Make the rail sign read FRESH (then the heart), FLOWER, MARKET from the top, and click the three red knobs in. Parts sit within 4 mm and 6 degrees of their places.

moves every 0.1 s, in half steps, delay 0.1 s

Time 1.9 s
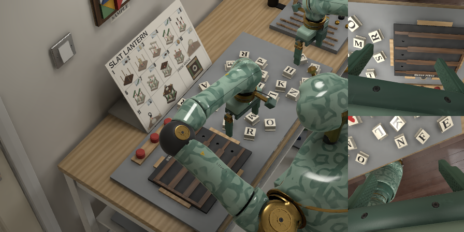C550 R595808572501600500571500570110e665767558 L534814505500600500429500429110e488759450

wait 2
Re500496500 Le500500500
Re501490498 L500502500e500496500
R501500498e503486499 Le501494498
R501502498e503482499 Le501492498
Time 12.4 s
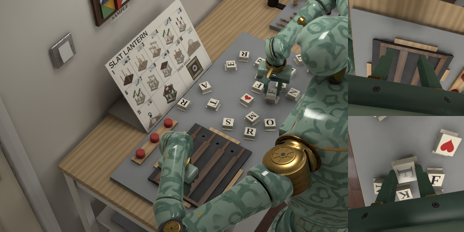C550 R566848564501600501405500530033e623767606 L486837461500600500418500558044e487775390

R392498434499518501500
R392498434499516501500
R392498437500516503500
R392498437500516503500
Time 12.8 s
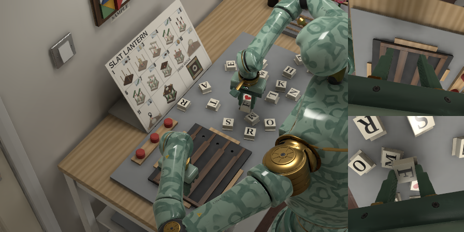C550 R542848549501600500409501542033e593766599 L486837461500600500418500558044e487775390

R392498437500516503500
R393498439500516503500
R404498445500516503500
R418498454500514503500
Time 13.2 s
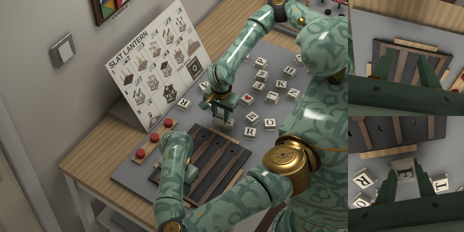C550 R519848535501600501415501553033e570767585 L486837461500600500418500558044e487775390

R443506469
R468514483500504503500
R486514497
R496510501
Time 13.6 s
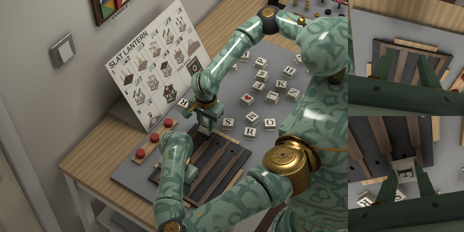C550 R509850529500600501418500558033e561770574 L486837461500600500418500558044e487775390

hold
hold
R501500501
hold
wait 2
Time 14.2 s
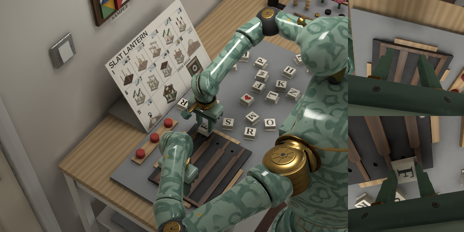C550 R508851529500600501418500558033e561771574 L486837461500600500418500558044e487775390

R503508500497500500500
R503516500496500498500
R503516500
R501512499
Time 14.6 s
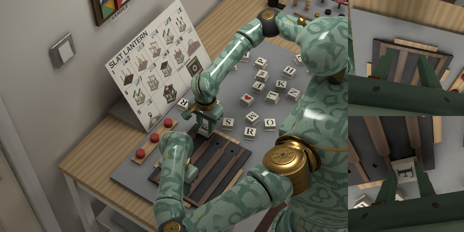C550 R509853529501600499418501558033e561773574 L486837461500600500418500558044e487775390

R501510499
R499506496
R489502486
R478500471
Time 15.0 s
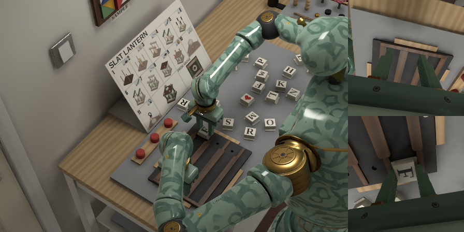C550 R508855529501600499418501558033e561774574 L486837461500600500418500558044e487775390

R472498458
R469498455
R478498468
R489500483500500500511
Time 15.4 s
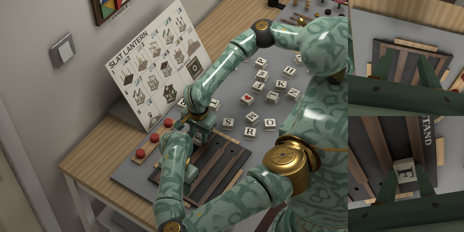C550 R502855520501600499418502558033e556776565 L486837461500600500418500558044e487775390

hold
hold
R500498500
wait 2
R500484500
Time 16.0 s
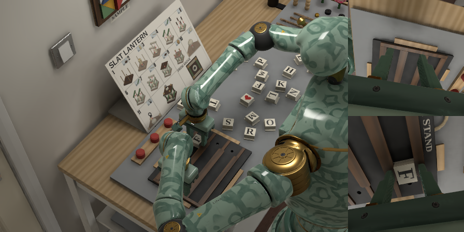C550 R501855519501600499418502558044e555776563 L486837461500600500418500558044e487775390

R501470504500496500500
R496470523500478500500
R490478545500454500500
R485486572500428500500
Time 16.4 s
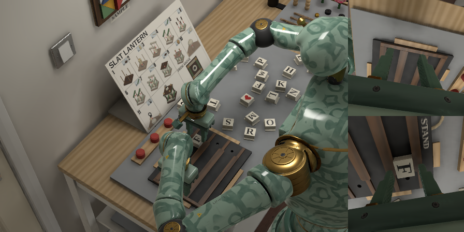C550 R501851521501600499414502552044e555774565 L486837461500600500418500558044e487775390

R480494590500410500500e520514530
R477498598500402500500
R477498598500400500500
R479500597503400500500
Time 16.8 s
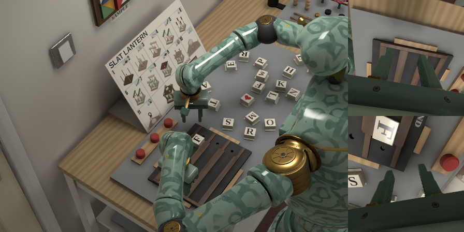C550 R496849539501600499400501491044e560777571 L486837461500600500418500558044e487775390

R477500595503402500500
R480508581501414501500
R484514565501432501500
R490512542501458501500
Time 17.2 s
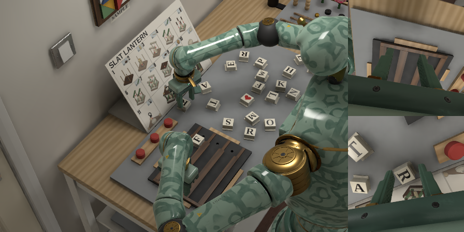C550 R491851561500600499435500424044e562783572 L486837461500600500418500558044e487775390

R495508521501478501500
R498504507501490501500
hold
hold
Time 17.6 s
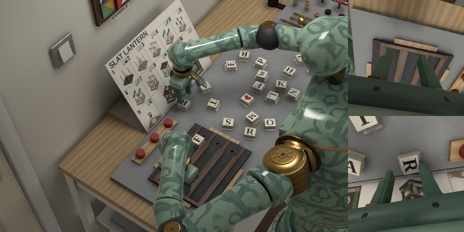C550 R490852565500600500447500415044e561783571 L486837461500600500418500558044e487775390

hold
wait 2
R500496497
hold
R500498500
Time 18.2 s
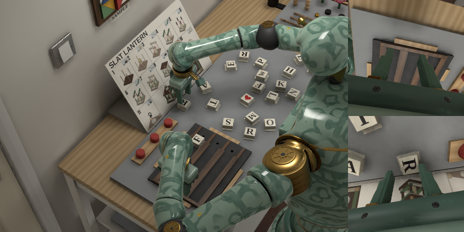C550 R490852565500600500447500415044e561783571 L486837461500600500418500558044e487775390

hold
hold
R499510493
R498522486
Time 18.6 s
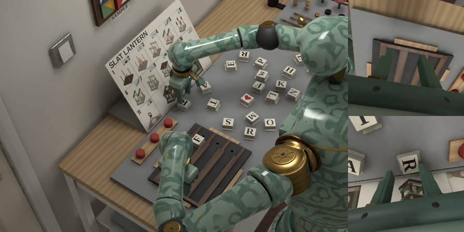C550 R490852565500600500447500415044e561783571 L486837461500600500418500558044e487775390

R498526489
R500524497
R500516500
R501508501
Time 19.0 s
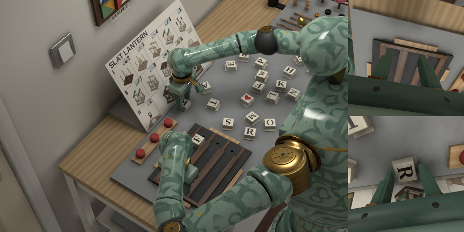C550 R489858563500600500447500415044e560786568 L486837461500600500418500558044e487775390

hold
hold
hold
R500498500500498500460
R500498500500498500460
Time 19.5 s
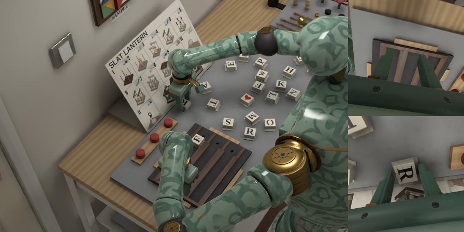C550 R489858563500600500448500415043e560787568 L486837461500600500418500558044e487775390

R500500500500500500460
R500500500500502500490
R501498499500500500490
R501500499500500500490
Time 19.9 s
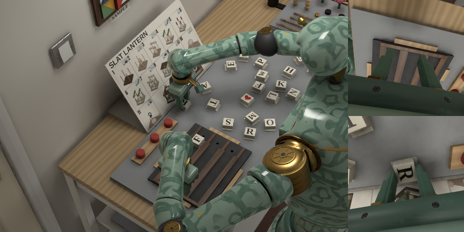C550 R489858563500600500447500415033e560787568 L486837461500600500418500558044e487775390

hold
hold
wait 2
R501478501e501482510
R501460499500502500500
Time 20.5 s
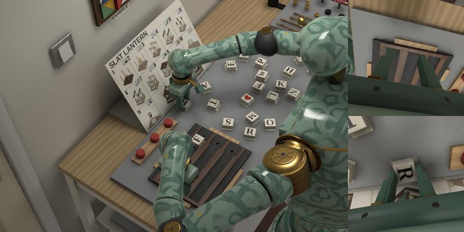C550 R489858563500600500448500415033e560787568 L486837461500600500418500558044e487775390

R507456488500514500500 L501498499
R515464475500532500500
R524478458500556500500
R532490440497578500500
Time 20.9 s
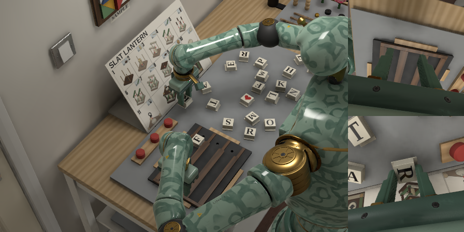C550 R491850560499600501434500425033e562782572 L486837461500600500418500558044e487775390

R538496429497594500500e508478517
R542500425497602500500e502474511
R544500421497606500500
R542500422497604500500
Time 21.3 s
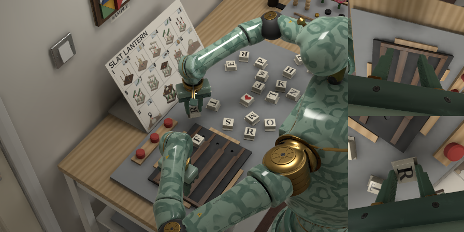C550 R500849545499600500401499487033e564777576 L486837461500600500418500558044e487775390

R538500429497592500500
R532502440496578498500
R521512458499556499500
R513520476499532499500
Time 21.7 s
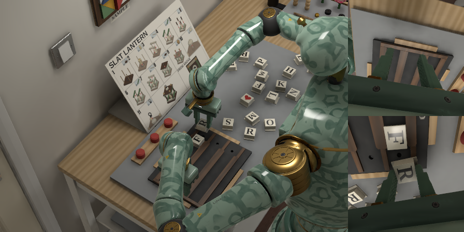C550 R507849531500600498413501549033e562773576 L486837461500600500418500558044e487775390

R506518489499514499500
R503512497
hold
hold
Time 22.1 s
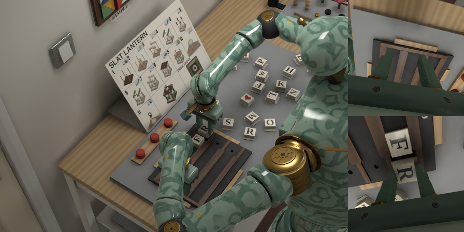C550 R508853529501600498418502558033e561774574 L486837461500600500418500558044e487775390

hold
R500504500501500501500
R500510500
R500510500
R497508497
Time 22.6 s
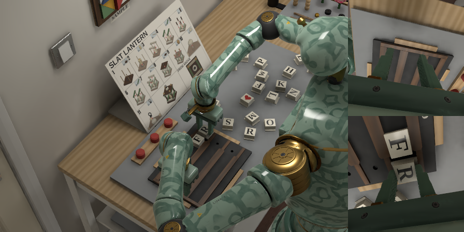C550 R508854529500600499418501558033e561775574 L486837461500600500418500558044e487775390

R491504484499500501500
R481500471
R472498461
R469498458
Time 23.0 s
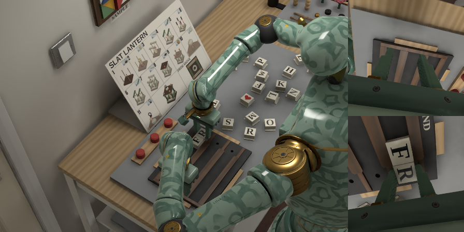C550 R505855524500600498418501558033e559776571 L486837461500600500418500558044e487775390

R478498468
R491498484501500501511
R497498494
hold
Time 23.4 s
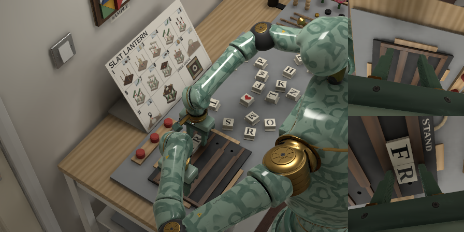C550 R501855519500600499418501558044e555777564 L486837461500600500418500558044e487775390

hold
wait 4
R501500501
hold
hold
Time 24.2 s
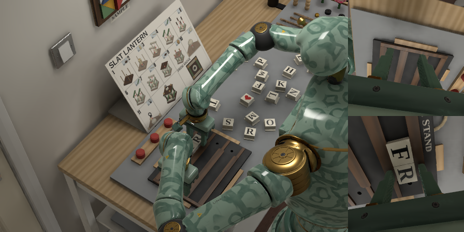C550 R501855519500600499418501558044e555777564 L486837461500600500418500558044e487775390

hold
R501486499
R503472503500498500500
R512472527500494500500
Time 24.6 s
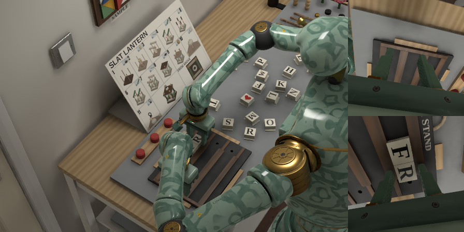C550 R501853519500600499418501558044e555776564 L486837461500600500418500558044e487775390

R522480556500490500500e525480547
R531488586500484500500e543486566
R539494606500480500500e560494578
R545500615499478499500e567500577
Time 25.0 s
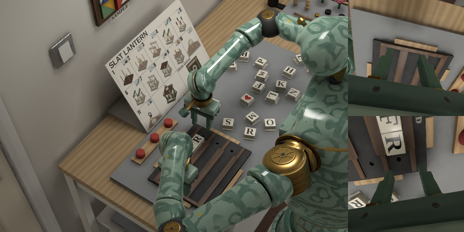C550 R506849533499600499413500550044e561772574 L486837461500600500418500558044e487775390

R544500617500476497500
R544500617501476499500
R546498616501478499500
R544498617501478499500
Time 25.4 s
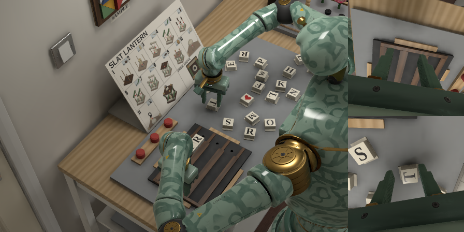C550 R516850559500600499406500533044e577773589 L486837461500600500418500558044e487775390

R543498616501478499500
R543500616501478499500
R543500616500478500500
R543498616500478500500
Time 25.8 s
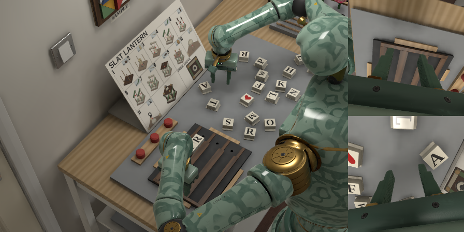C550 R525850585500600499401500517044e592774598 L486837461500600500418500558044e487775390

R543500613503478500500
R538508596503480500500
R529516577500484500500
R518514549500490500500e508504503
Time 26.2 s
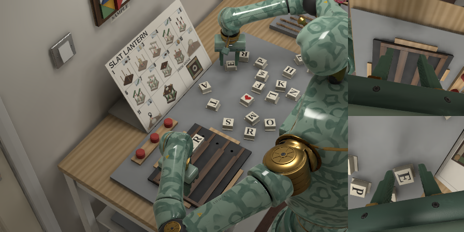C550 R533851608500600499400500501044e603776602 L486837461500600500418500558044e487775390

R509508524
R504502510
hold
hold
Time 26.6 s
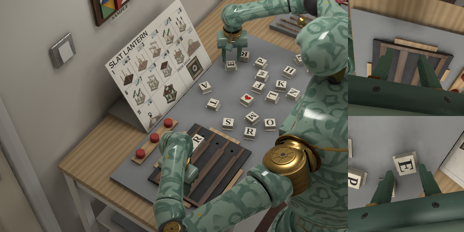C550 R535853613500600499400500498044e604777603 L486837461500600500418500558044e487775390

hold
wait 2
R497498497
hold
hold
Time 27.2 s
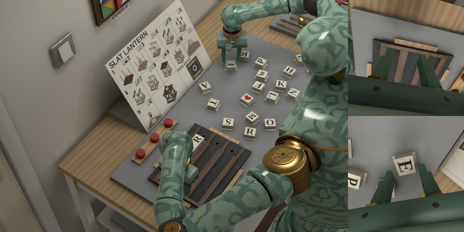C550 R535853613500600499400500499044e604777602 L486837461500600500418500558044e487775390

hold
R503516497
R503530494501498499500
R502526496
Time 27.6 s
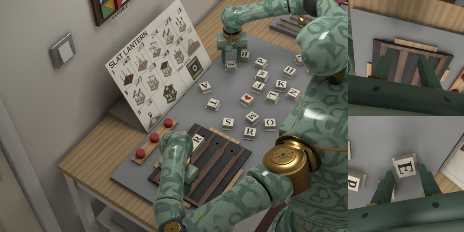C550 R535856612500600500400500498044e604778602 L486837461500600500418500558044e487775390

R501516499
hold
R500502500
R500500500501500501460
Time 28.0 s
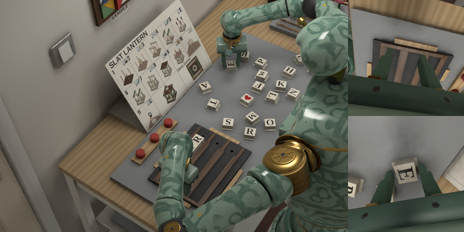C550 R535858612500600500400500498044e603779602 L486837461500600500418500558044e487775390

R500500500500500500460
R503498500500500500464
hold
hold
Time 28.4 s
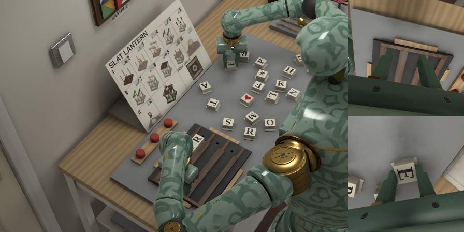C550 R535858612500600500400500498033e603779602 L486837461500600500418500558044e487775390

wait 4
R501500501
hold
hold
hold
R501478499
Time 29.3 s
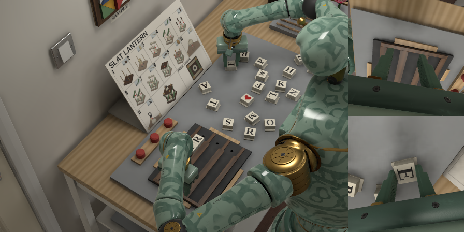C550 R535859612500600500400500498033e603779602 L486837461500600500418500558044e487775390

R499458496
R496456484500504500500
R490466466500508500500
R481478441500514500500
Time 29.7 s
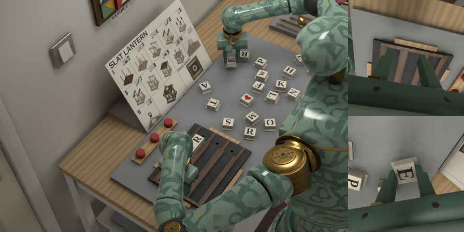C550 R535852611500600501400500499033e605776603 L486837461500600500418500558044e487775390

R473490418499518499500
R469496403497520500500e462488489
R465498396499522501500
R465500393499524501500
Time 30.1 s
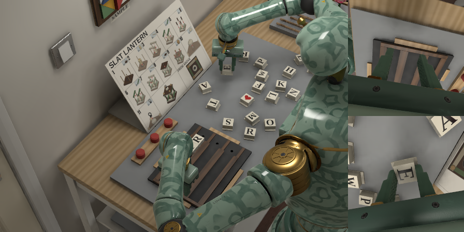C550 R529849595500600500401500512033e599774601 L486837461500600500418500558044e487775390

R467500394500524500500
R467500394499522501500
R465500393497522500500
R465500393497524500500
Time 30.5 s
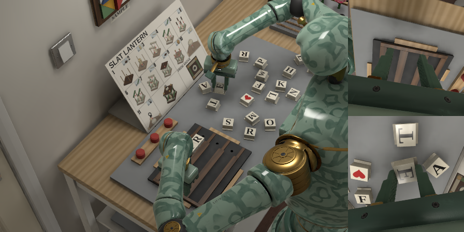C550 R522849571500600500404500529033e588773596 L486837461500600500418500558044e487775390

R464498394499524501500
R465498393499522501500
R467498394500522500500e432492443
R470500407500520500500e441492443
